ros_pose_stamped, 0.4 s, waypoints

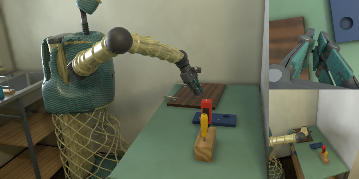R 743 -177 128, 42 3 -91, -56 -78 -28, 8. Base. Camera 718 -1739 702, -21 92 -32, 98 18 -9
pose: {position: {x: 0.7431, y: -0.1766, z: 0.1277}, orientation: {x: -0.922, y: 0.322, z: -0.198, w: 0.084}}
gripper: {position: 0.0078}
base: {forward: 0.0000, left: 0.0000, turn_left: 0.000}

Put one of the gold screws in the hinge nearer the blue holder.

pose: {position: {x: 0.6411, y: -0.0722, z: 0.1056}, orientation: {x: -0.924, y: 0.368, z: -0.103, w: 0.012}}
gripper: {position: 0.0057}
